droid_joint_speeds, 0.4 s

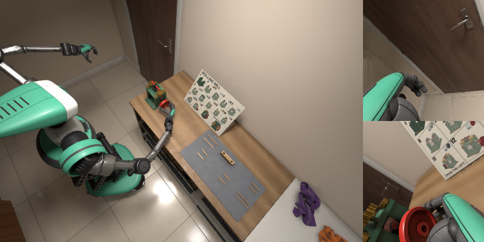R joints 44 30 -51 65 138 -27 2, 624 -44 63, 2 100 -8, 98 -3 -18, 88, tips 15 -5 124, 20 99 126, 3 97 126, -13 94 122, -27 95 107. L joints 32 140 -40 129 75 -31 68, 383 498 254, 18 10 -98, -84 -50 -20, 60, tips 15 -9 124, 23 -84 126, 6 -84 125, -10 -40 66, -21 -39 59. Torso joints 308. Base. Camera 197 -629 1187, 35 31 -88, 77 -64 7

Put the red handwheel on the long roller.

[0.01, -0.02, -0.01, 0.01, -0.02, 0.03, 0.01, 0.25, 0.000, 0.000, 0.000, 0.000, 0.000, 0.000, 0.000, 0.000, 0.000, 0.000, 0.000, 0.000, 0.000, 0.000, 0.000, 0.00, 0.00, 0.00, 0.00, 0.00, 0.00, 0.00, 0.37, 0.000, 0.000, 0.000, 0.000, 0.000, 0.000, 0.000, 0.000, 0.000, 0.000, 0.000, 0.000, 0.000, 0.000, 0.000, 0.000, 0.000, 0.000, 0.000]
